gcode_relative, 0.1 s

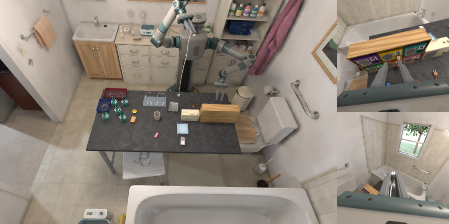R 619 -104 844, 82 44 -35, 48 -88 0, 17. L 698 251 191, 72 -8 -69, -11 -99 0, 38. Base. Camera 1900 -316 1592, -59 3 -81, 0 100 4

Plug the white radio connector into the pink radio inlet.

T1 G91 G1 X-3.1 Y13.1 Z-14.7 A-0.2 B0.4 C-0.2 S0.0
T2 G91 G1 X-8.0 Y22.0 Z4.4 A0.0 B-0.3 C-3.7 S38.2
